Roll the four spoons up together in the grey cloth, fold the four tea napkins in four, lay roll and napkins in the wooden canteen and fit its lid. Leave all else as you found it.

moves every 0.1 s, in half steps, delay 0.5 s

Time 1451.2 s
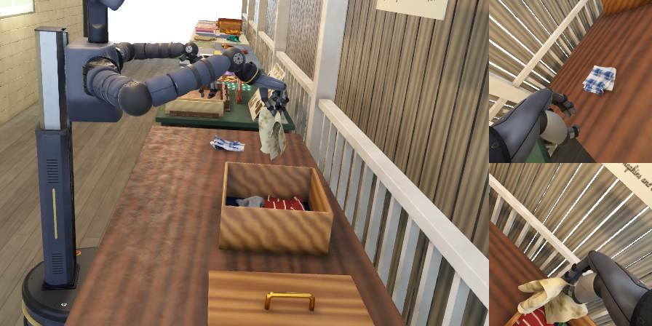C519 R536591636530595507592470526000t514536625i524549625m507551626r490543556l478542551e434579589 L466625833499600500409499541021t516471624i523435625m507435625r490460566l479461560e367585852

R543502437501512494500
R545502439501512492500
R545504439501510492500
R542506443501510492500
R542506448500510490500
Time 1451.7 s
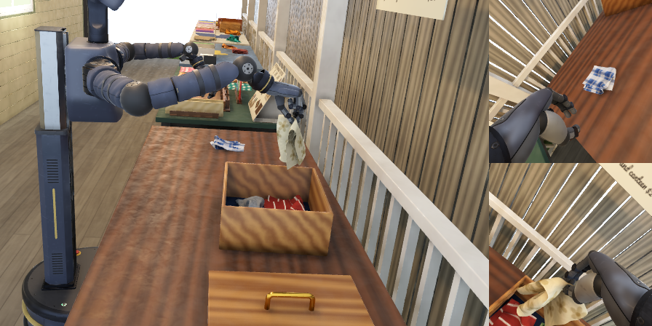C519 R548591618537593506591462516000t514536625i524549625m507551626r490543556l478542551e435579590 L466625833499600500409500541021t516471624i523435625m507435625r490460566l479461560e367585852

R539508455499508491500
R536512462500506493500
R533514471500504493500
R530516476500502493500
R526514481500502493500
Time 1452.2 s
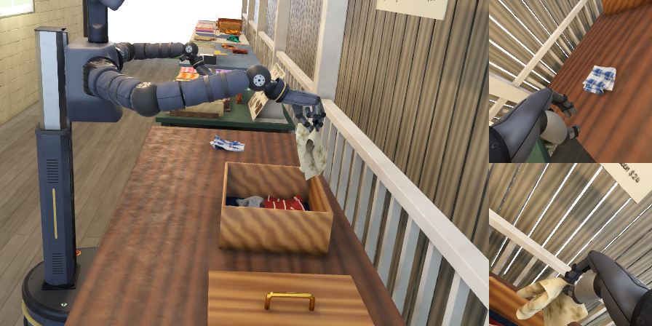C519 R561592601543590503590457506000t514536625i524549625m507551626r490543556l478542551e441580594 L466625833499600500409499541021t516471624i523435625m507435625r490460566l479461560e367585852

R521514485500502493500
R516510488
R511506492500502497500
hold
R502500499
